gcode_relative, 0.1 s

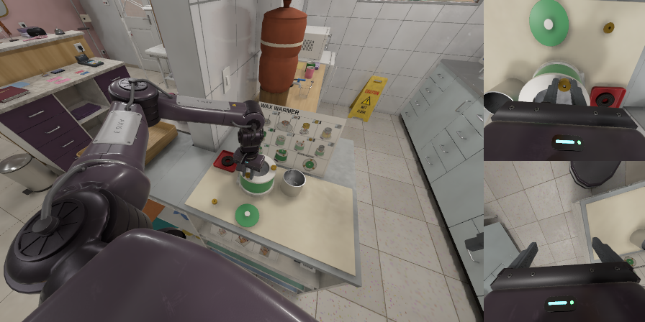R 459 -353 336, 0 0 -100, 0 100 0, 110. L 483 253 141, 0 0 -100, -13 99 0, 24. Base. Head 34 48. Camera 122 43 694, 55 37 -74, 55 -83 0

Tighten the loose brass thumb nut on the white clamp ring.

T2 G91 G1 X0.0 Y0.0 Z0.0 A0.0 B0.1 C-5.4 S12.3
